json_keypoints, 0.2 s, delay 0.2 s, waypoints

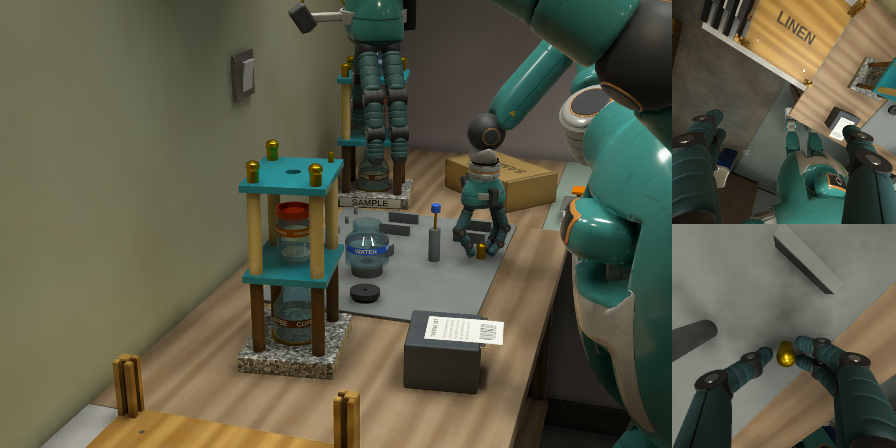R 128 -542 30, 1 0 -100, -97 -24 -1, 24, tips 0 -21 145, 12 20 147, -12 20 147. L 492 187 469, 0 0 -100, 0 -100 0, 126, tips 0 75 145, 12 -74 147, -12 -74 147. Base. Camera 671 1088 703, -14 -93 -34, -99 16 -1
{"right": {"points": [127.6, -542.6, 150.1, 149.8, -537.1, 30.3, 106.8, -547.6, 30.0], "thumb": [0.0, -21.1, 145.3], "index": [11.5, 20.3, 146.9], "middle": [-11.5, 20.2, 146.8]}, "left": {"points": [491.5, 186.4, 588.6, 491.5, 113.6, 468.5, 491.5, 259.7, 468.7], "thumb": [0.0, 75.1, 145.4], "index": [11.5, -74.1, 146.5], "middle": [-11.5, -74.1, 146.5]}, "base": [0.0, 0.0, 0.000]}

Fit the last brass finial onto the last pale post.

{"right": {"points": [127.8, -543.2, 150.9, 144.7, -539.0, 31.0, 112.4, -547.0, 30.8], "thumb": [0.0, -15.4, 145.3], "index": [11.5, 14.3, 146.9], "middle": [-11.5, 15.2, 146.8]}, "left": {"points": [492.2, 187.3, 589.2, 492.3, 114.2, 469.3, 492.2, 260.3, 469.2]}, "base": [0.2, -0.2, 0.000]}
